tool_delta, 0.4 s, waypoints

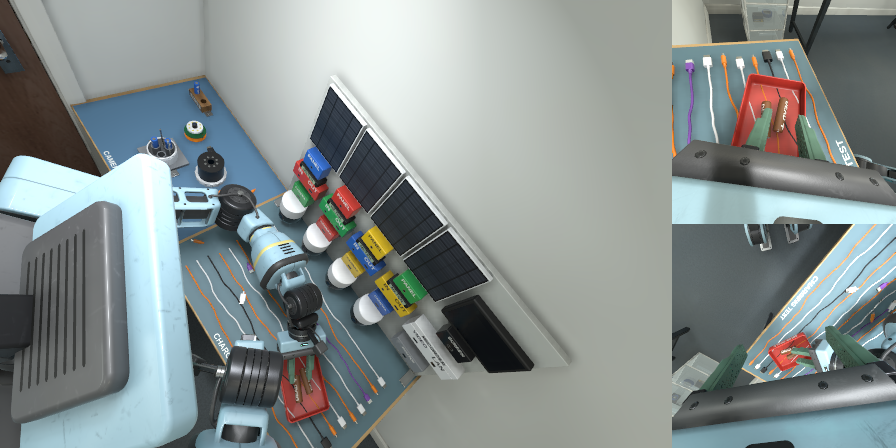R 45 690 14, 0 100 0, -2 0 100, 110. L 199 872 28, 16 66 -74, -98 1 -21, 34. Base. Camera 940, 28 84 45, 95 -32 0

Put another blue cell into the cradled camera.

R500500500 L498510419506497495496 B500500500
